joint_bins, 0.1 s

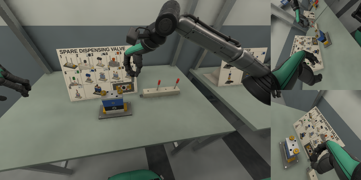R joints 95 45 -66 113 77 -79 31, 492 -56 232, 0 -1 -100, 80 60 0, 21, tips 15 28 124, 24 64 126, 7 62 125, -10 42 56, -22 41 51. L joints 21 59 26 119 94 -101 -46, 411 350 227, 26 12 -96, -36 93 1, 39, tips 16 -20 124, 24 -74 126, 6 -74 125, -10 -40 66, -22 -39 59. Torso joints 220. Base. Head -8 35. Camera 154 -12 454, 71 -12 -69, -14 -99 2

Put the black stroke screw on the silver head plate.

132 115 124 125 124 125 140 15 128 128 128 128 128 128 128 128 128 128 128 128 128 128 128 128 128 128 128 128 128 128 103 128 128 128 128 128 128 128 128 128 128 128 128 128 128 128 128 128 128 128 128 128
